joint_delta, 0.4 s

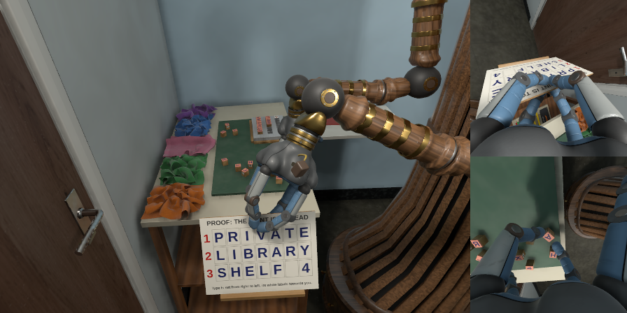R joints 43 -15 -49 109 -12 -98 -126, 450 -120 833, 0 0 -100, -64 77 0, 29, tips 0 -24 178, 146 0 158, 0 25 179, -144 0 159. L joints -49 -11 49 125 -19 -88 -141, 587 403 1028, 48 43 -76, 58 49 65, 4, tips 0 12 175, 11 0 175, 0 -12 176, -11 -1 176. Torso joints 557. Base. Camera 575 835 1484, 9 -83 -55, -100 -6 -8

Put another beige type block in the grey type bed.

R498499505488499514501500i500500500m500500501r498500498 L500500500500498500500496t495479485i465481469m517538466r534515471 B500500500
